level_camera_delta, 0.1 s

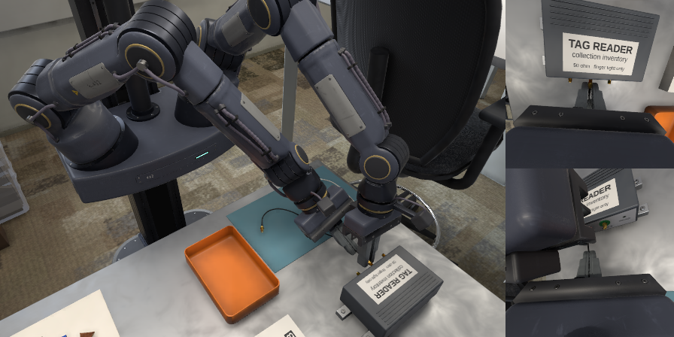R 191 621 454, 61 73 -33, -75 39 -53, 0. L 215 617 425, 0 98 -21, -82 -12 -57, 7. Base. Camera 662, -1 66 75, 100 2 0

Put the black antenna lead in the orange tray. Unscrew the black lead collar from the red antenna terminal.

R500500501500500500499 L500503502477500535493 B500500500
